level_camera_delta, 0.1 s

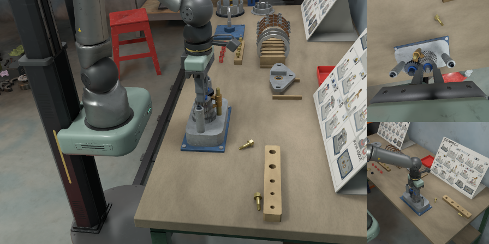R 4 520 919, 0 100 0, -28 0 -96, 23. Camera 638, -5 55 84, 100 9 0

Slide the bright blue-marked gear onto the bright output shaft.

R500500500500501500510
